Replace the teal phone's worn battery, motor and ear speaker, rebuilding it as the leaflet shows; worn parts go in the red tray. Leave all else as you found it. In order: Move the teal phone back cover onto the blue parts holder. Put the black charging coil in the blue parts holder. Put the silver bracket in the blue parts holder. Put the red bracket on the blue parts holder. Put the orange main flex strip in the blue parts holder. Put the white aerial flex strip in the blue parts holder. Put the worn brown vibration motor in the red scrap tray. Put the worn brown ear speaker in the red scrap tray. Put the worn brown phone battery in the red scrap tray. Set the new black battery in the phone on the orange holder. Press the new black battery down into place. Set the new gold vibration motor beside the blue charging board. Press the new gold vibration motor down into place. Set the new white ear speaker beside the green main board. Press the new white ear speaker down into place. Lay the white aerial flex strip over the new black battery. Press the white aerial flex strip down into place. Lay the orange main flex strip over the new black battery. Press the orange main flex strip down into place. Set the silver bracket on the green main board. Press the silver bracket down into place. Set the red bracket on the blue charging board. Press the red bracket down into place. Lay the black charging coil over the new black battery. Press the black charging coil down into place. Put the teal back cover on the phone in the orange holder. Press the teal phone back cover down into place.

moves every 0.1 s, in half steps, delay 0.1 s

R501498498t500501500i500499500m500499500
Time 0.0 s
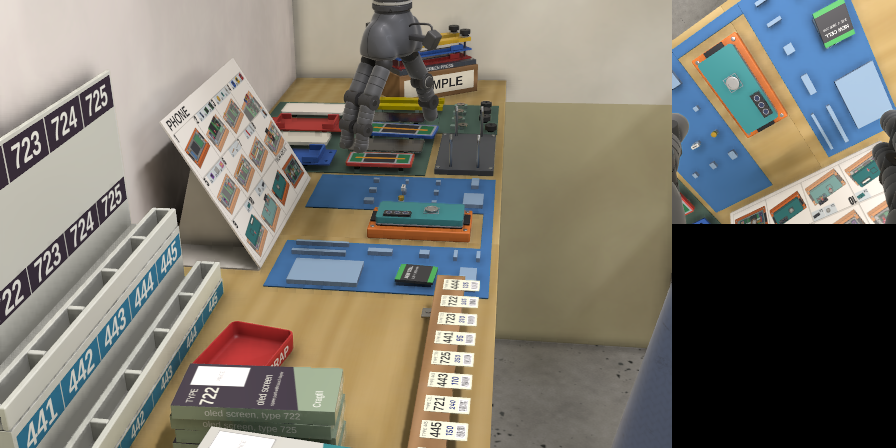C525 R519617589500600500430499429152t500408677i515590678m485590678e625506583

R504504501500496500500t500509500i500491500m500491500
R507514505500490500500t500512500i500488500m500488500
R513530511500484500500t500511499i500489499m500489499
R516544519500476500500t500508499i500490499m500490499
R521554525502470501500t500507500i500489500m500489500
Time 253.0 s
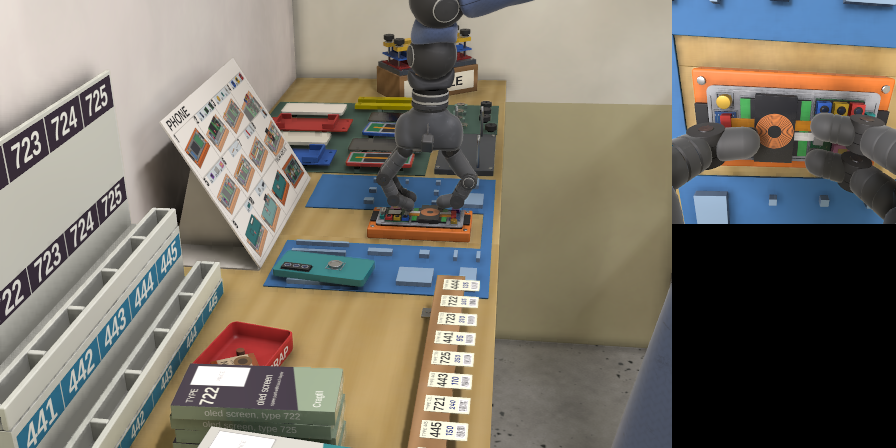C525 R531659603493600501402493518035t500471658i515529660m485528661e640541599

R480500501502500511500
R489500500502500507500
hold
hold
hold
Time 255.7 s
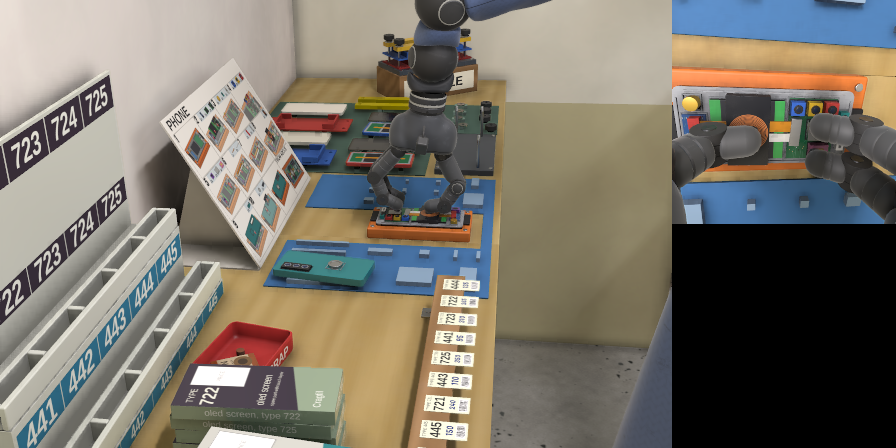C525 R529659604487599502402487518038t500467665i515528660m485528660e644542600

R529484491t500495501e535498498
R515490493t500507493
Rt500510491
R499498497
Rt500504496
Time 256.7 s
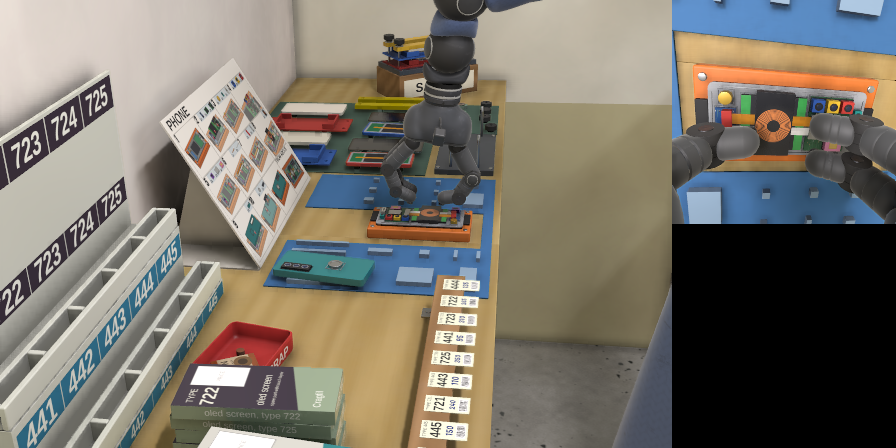C525 R533656603487599501401486509035t500470659i515528660m485528660e647540599

R486490491502466494500
R486490493502464494500e472484496
R486488493502464494500e470482495
R486488491502464494500e470484495
R486488491502464494500e470484495
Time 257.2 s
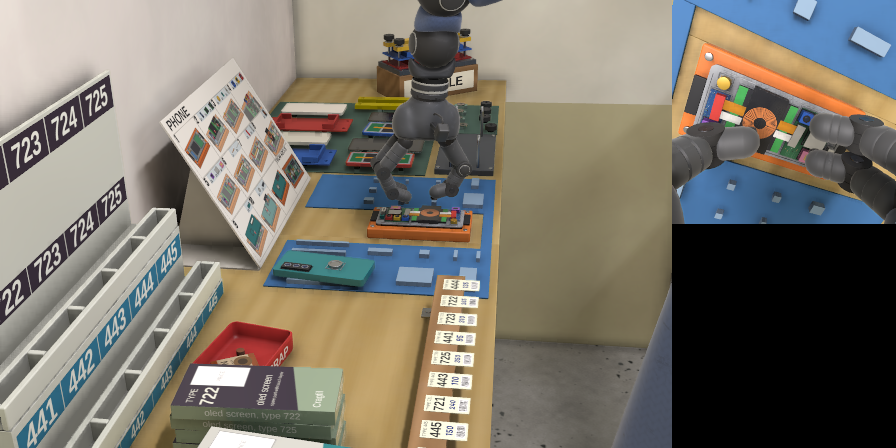C525 R529653601492600500403492475035t500470659i515528660m485528660e638535598

R486488491501466496500
R486488491502466494500
R488490491502466494500
R486490491502466494500
R488490491502466494500
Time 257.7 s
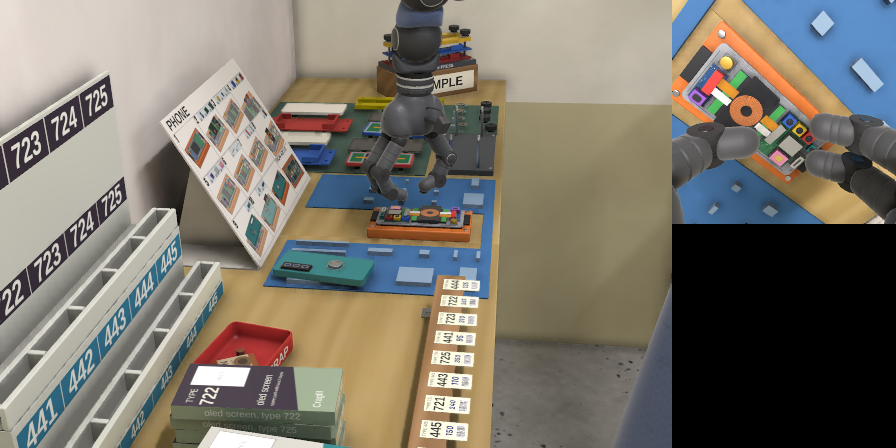C525 R525651599497600499417497444035t500470659i515528660m485528660e630531596

R489490494501474496500e475486493
R491492495501482498500
R496494494501490498500
hold
R501498498
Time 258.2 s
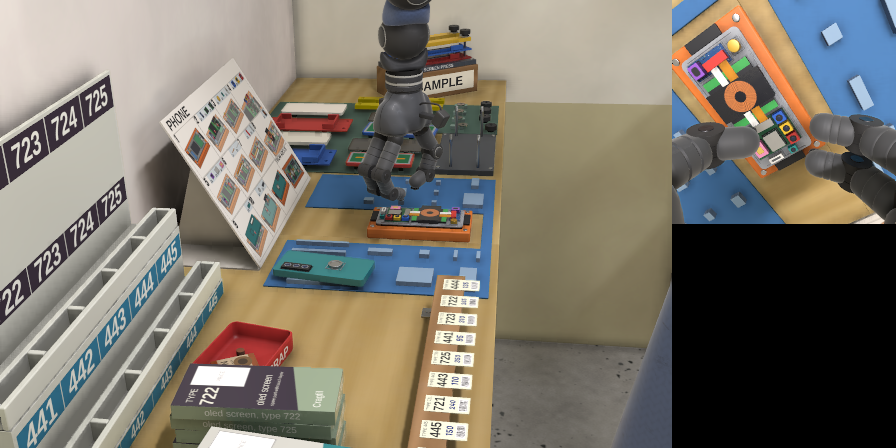C525 R523650598500600500429500430035t500470659i515528660m485528660e626528594

hold
Rm500501501
Rt500493507i500507507m500508507
Rt500477516i500527517m500527517
Rt500456519i500548519m500548518
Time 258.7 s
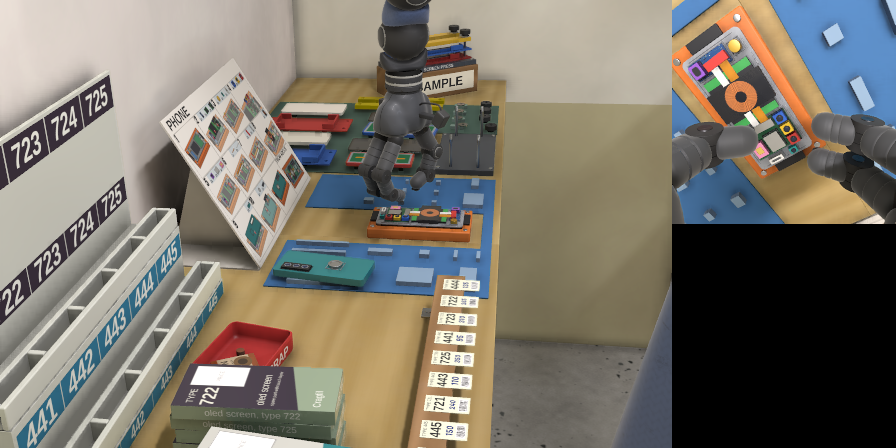C525 R523650598500600500429500430053t500462667i515537668m485538669e626528594

Rt500452511i500552510m500552510
Rt500466502m500535501
Rt500482498i500516498m500516498
Rt500490498
hold
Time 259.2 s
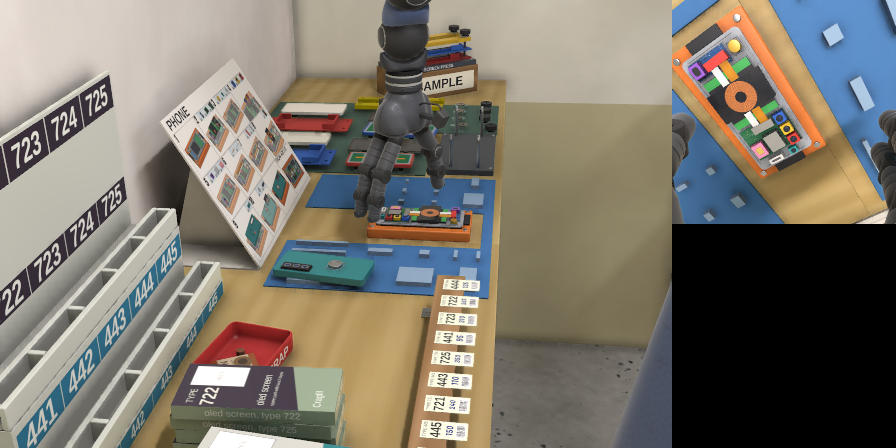C525 R523650598500600500429500430152t500410677i515590678m485590678e626528594

R498496495t500504500i500496500m500496500
R490498488500496500500t500512500i500488500m500488500
R480498478500492500500
R469500463502488501500t500509499i500490499m500490499
R457500450502484501500t500507499i500490499m500490499e456496492
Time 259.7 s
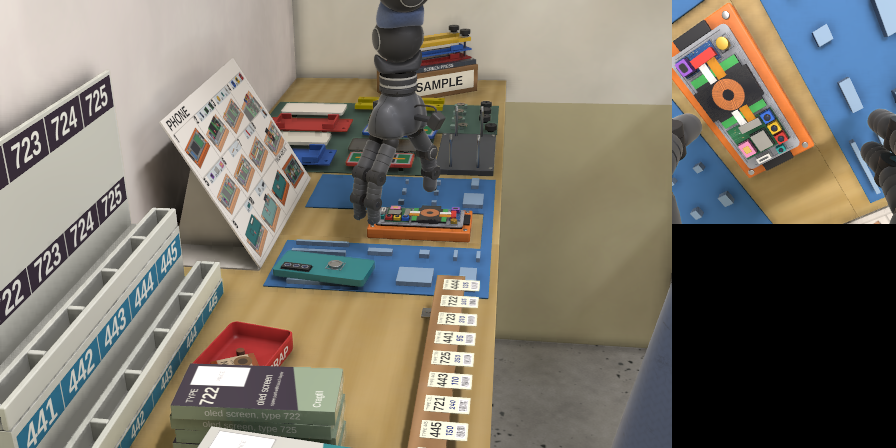C525 R519650594499600500433500426134t500421677i515577679m485577678e622528594

R446500439500480500500t500506500i500489500m500489500e440494488
R438502432500476500500t500506500i500488500m500488500e433494486
R435504429500474500500t500507500i500488500m500488500
R433504426500474500500t500507500i500490500m500490500
R435502427499476502500t500508500i500495500m500495500
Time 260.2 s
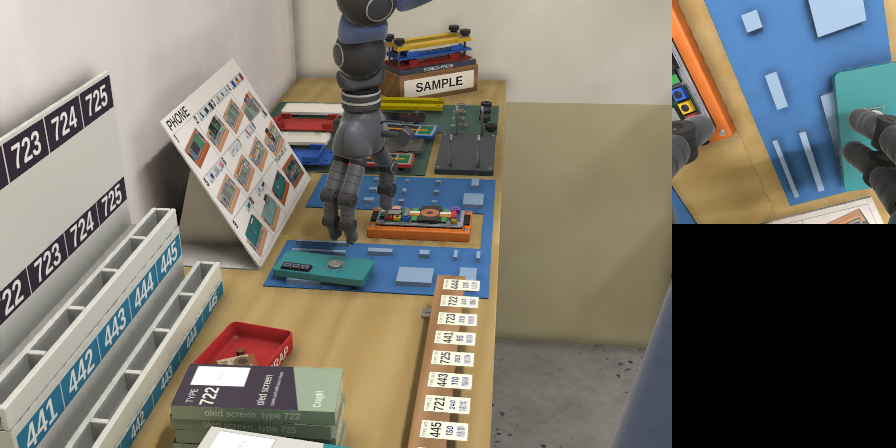C525 R502652576500600500451500413105t500432677i515560678m485560678e602526589

R440502431499476502500t500508500i500497500m500497500e434498478
R448504440500478500500i500499500m500499500
R458506452500482500500t500499500i500496500m500496500
R475516469499490502500t500500499i500499500m500499500
R490520486t500501500i500499500m500499500
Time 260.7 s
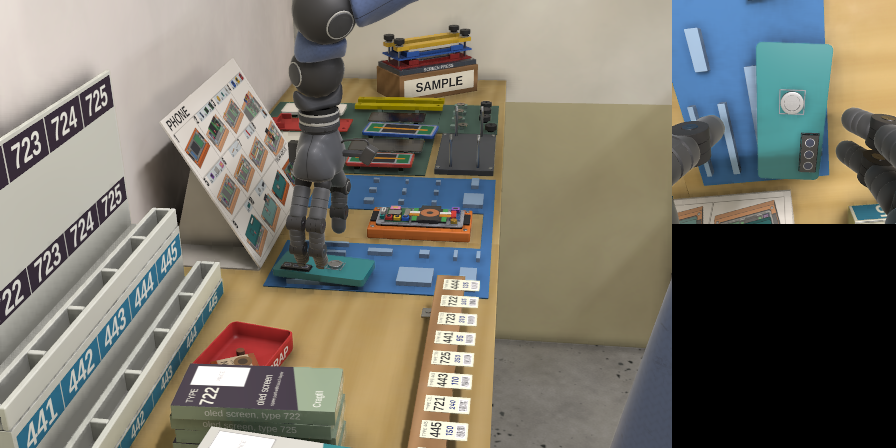C525 R489654562500600500467500406096t500437677i515556678m485556678e588526584

R498512495t500506500i500497500m500497500
Rt500502500i500499500m500499500
Rt500504500i500497500m500497500
Rt500501500i500502500m500502500
R501500498t500503500i500497500m500497500
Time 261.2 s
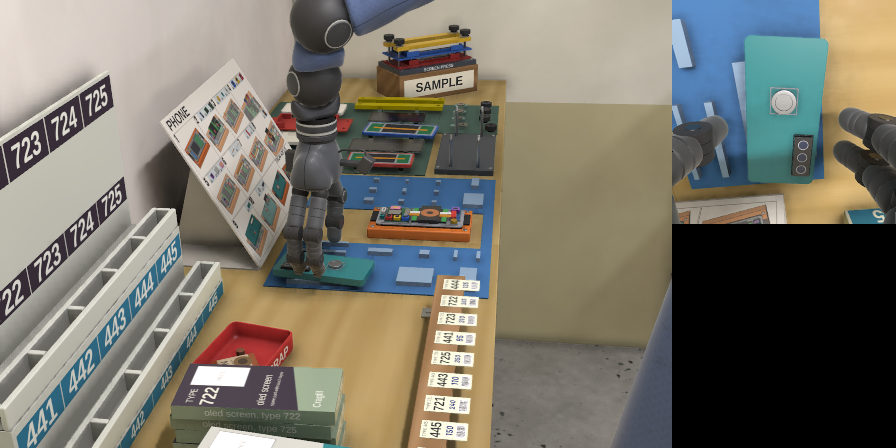C525 R489656562499600500467500406089t500442677i515554678m485554678e587527584

R503512499500498500500t500504500
R503524499t500504500
R501524496t500502500m500498500
R501518496501500498500t500506500i500495500m500495500
R501512498t500501500i500499500m500499500
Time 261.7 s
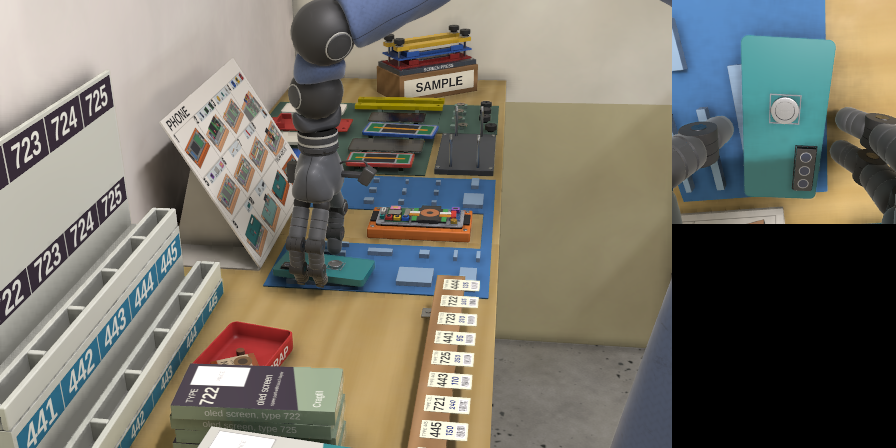C525 R490662562500600500468500405081t500447677i515551678m485551678e586531585

R499512497t500506500i500495500m500496500e492506499
Rt500499500i500501500m500501500
hold
hold
Ri500491500m500491500
Rt500503500i500498500m500498500
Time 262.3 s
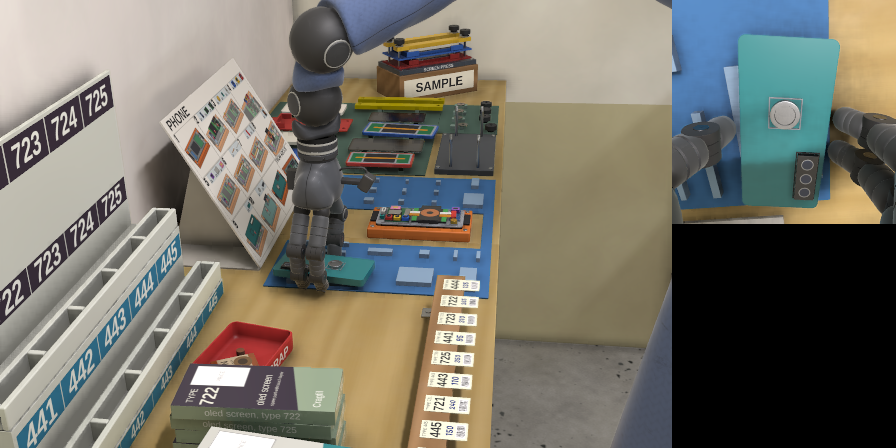C525 R489663562500600500468500405079t500448677i515550678m485550678e585531585

Rt500506500i500497500m500497500
Rt500508500i500498500m500498500
hold
Rt500506499
Rm500497499
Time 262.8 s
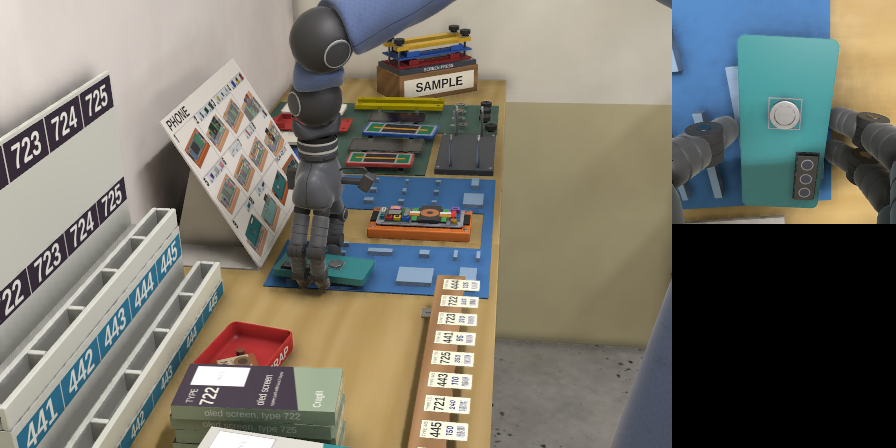C525 R490663562500600500468500405072t500451677i515544678m485546678e585531585

hold
hold
Rm500497500
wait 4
R500492496
R500486496
R500480496t500507500i500498500m500496500
R500476496t500506500i500496500m500496500
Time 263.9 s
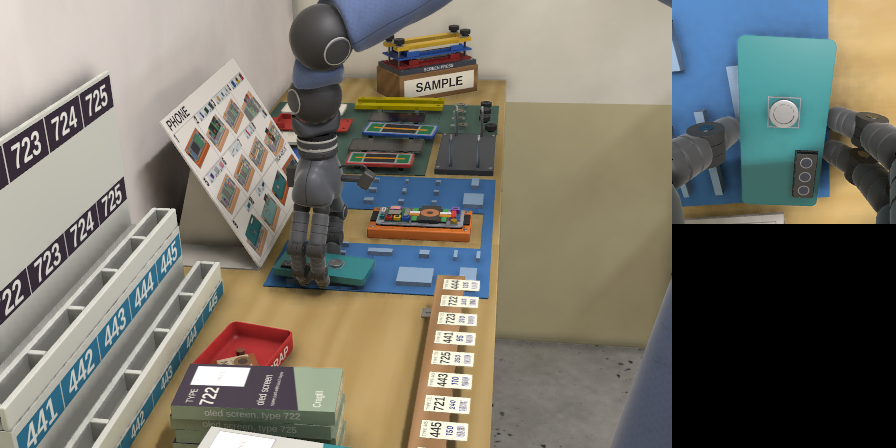C525 R489661562500600500468500405067t500454676i515544678m485544678e585530584

R501474498t500506499i500495499m500494499
R501476498t500507499i500494499m500493499
R499484497t500508499i500493499m500493499
Rt500509499m500493499
Rt500510499i500493499m500492499
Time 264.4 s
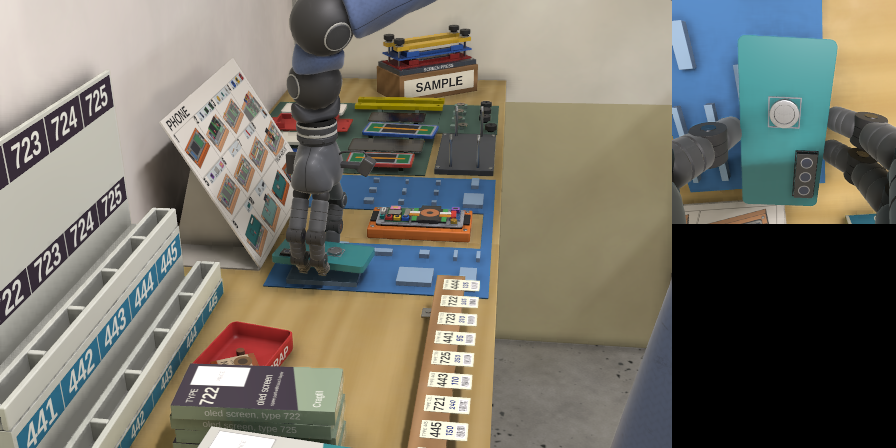C525 R489657562500600500468500405065t500455676i515543678m485543678e586528584

hold
R501494498t500511499i500491499m500490499
R503482499t500512498i500490499
R507472505
R524472522500498500500t500514497i500489498m500489498
R543478539500496500500e550490514
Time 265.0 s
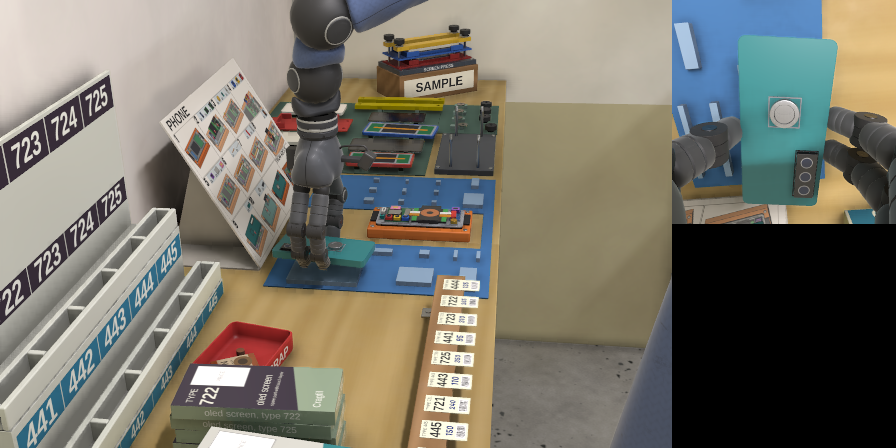C525 R491653563500600500468500405065t500455676i515542678m485543678e590525585

R558488556500494500500t500515497i500488498m500487498e563492519
R566494563498494499500e568500523
R567496566498494499500t500517497i500487498m500486498e568506523
R566498565501494498500e568504519
R567498566501494498500t500519496i500486497m500485497e567504516
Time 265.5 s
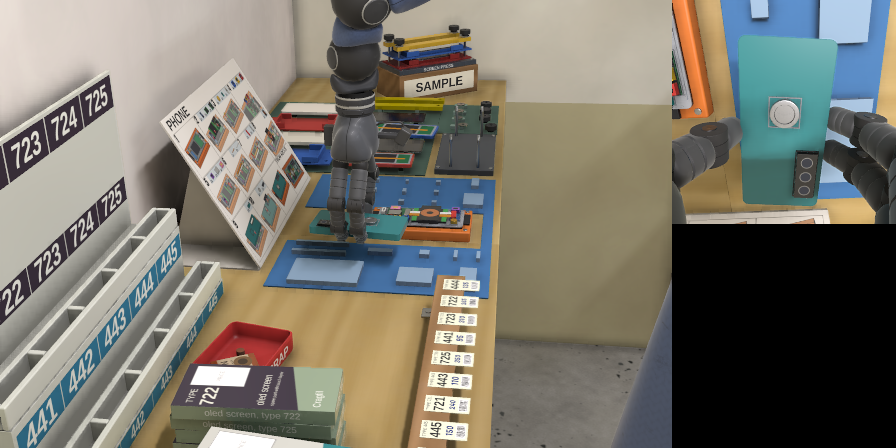C525 R507652580500600499474499404064t500456676i515542678m485543678e610524590

R566496565501494498500e565504515
R567496566501494498500t500520496i500485497m500484497e565506514
R566498563500494500500e568524519
R556504555500494500500t500522495i500484497m500483497e562542523
R545510545501494498500e544536519
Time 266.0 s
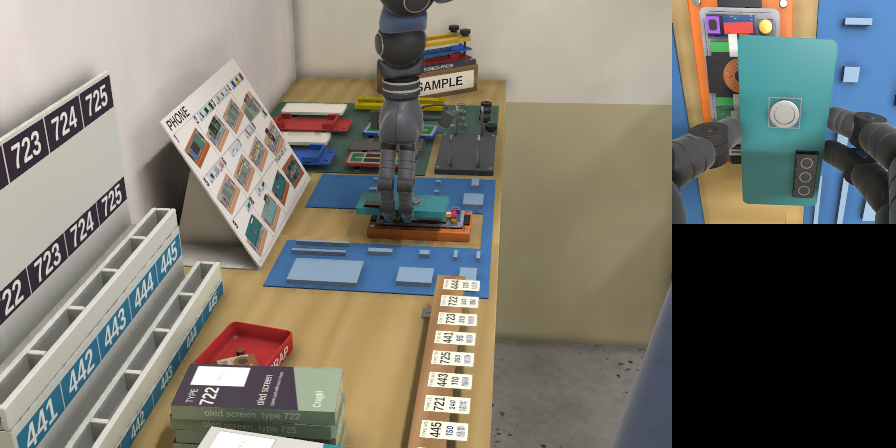C525 R526652598500600498479498402064t500456676i515542678m485542678e629529595

R526518527e519524511
R510518508503500499500e504516506
R503512499e499510504
hold
hold
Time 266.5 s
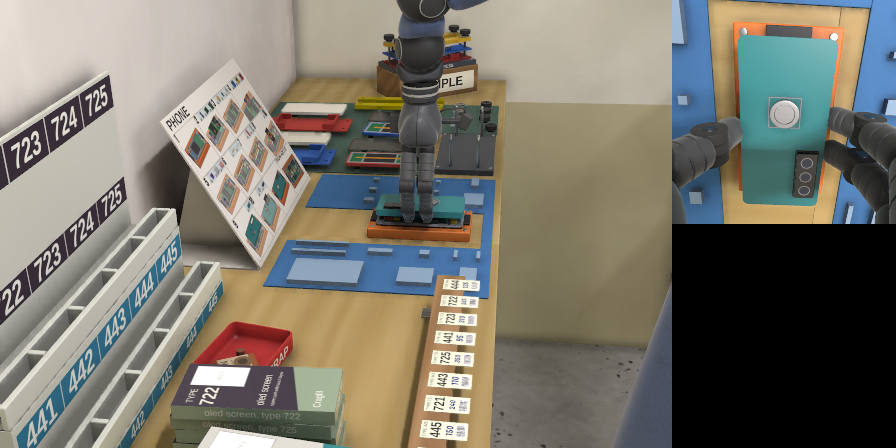C525 R531656604500600499481499402064t500456676i515542678m485542678e632532596

hold
R499502497
R498506495
R498506495
R499504497
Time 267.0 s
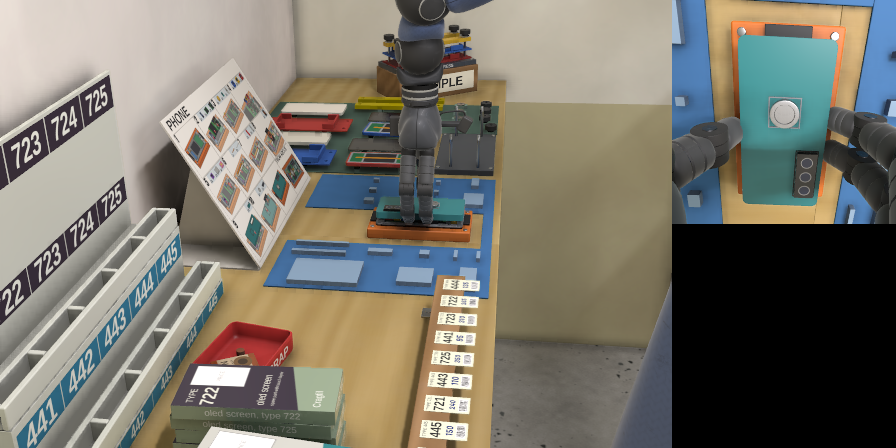C525 R531658603500600499481499402064t500456676i515542678m485542678e631532596

R501504498
R501506496
R500506496
R499504497
hold
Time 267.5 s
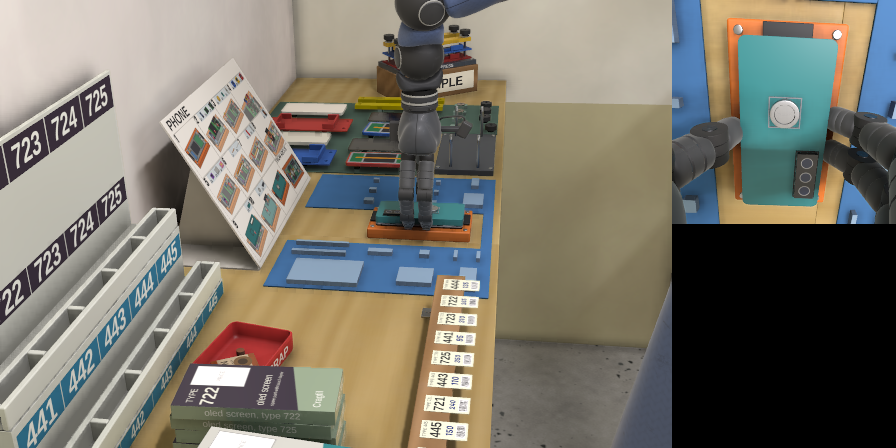C525 R531660603500600499481499402064t500456676i515542678m485543678e631533597

Rt500517497i500487498m500486498
Rt500506499i500496499m500495499
Rt500499500i500501500m500501500
Rt500498500i500502500m500502500
R501502498t500497500i500503500m500503500
Rt500496500i500504500m500504500
Rt500494500i500508500m500507500
Ri500508501m500508501
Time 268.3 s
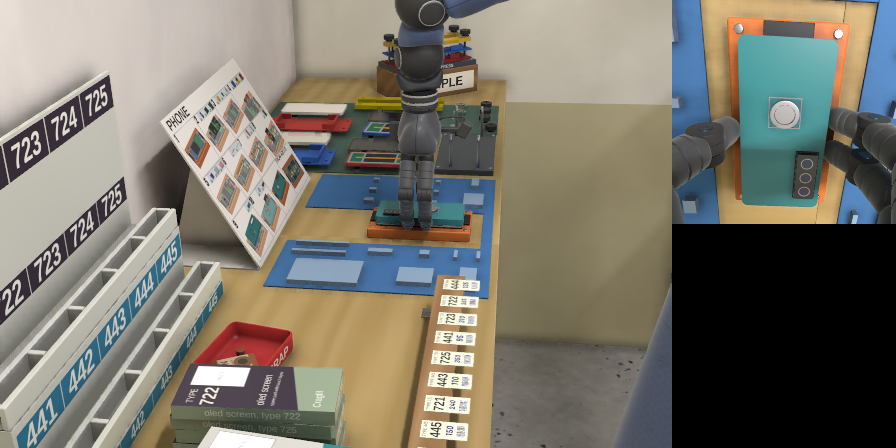C525 R531660603500600499481499402073t500450676i515546677m485546677e631534597

Rt500498501i500508501m500508501
Ri500502500m500508501
Ri500499500m500503501
Rm500499500
Rm500497500
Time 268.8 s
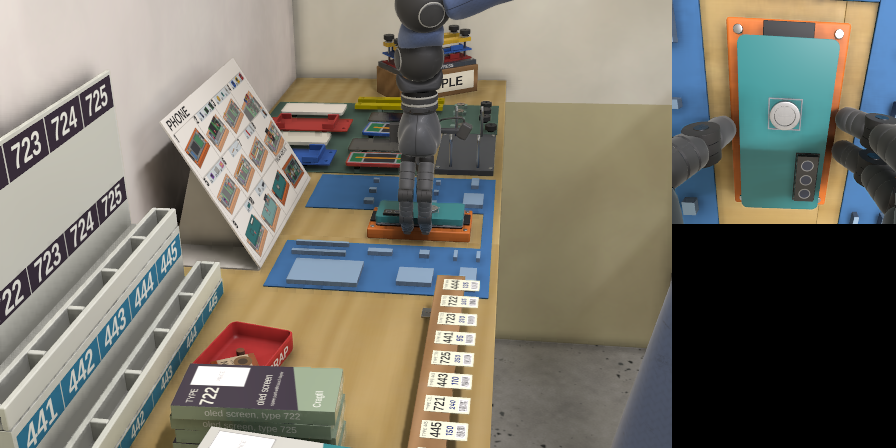C525 R531660603500600499481499402082t500448677i515551678m485553678e631534597

hold
hold
R500486496t500500499
R501476496
R501474496
R503478497t500504500i500496500m500496500
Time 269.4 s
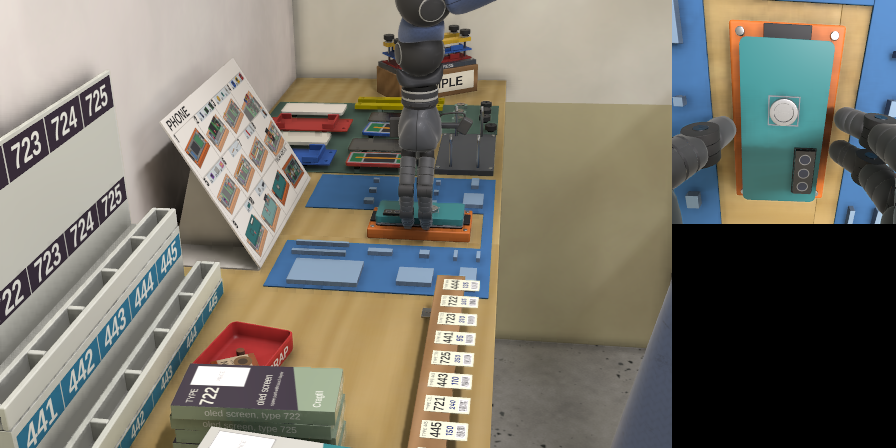C525 R531657603500600499481499402080t500448676i515551678m485551678e632532596

R507484498502498501500t500512501i500488500m500488500
R510488497t500512501i500488500m500488500
R510492495t500512500i500488500m500488500
R510494495t500512500i500488500m500488500
Rt500504499i500497499m500497499
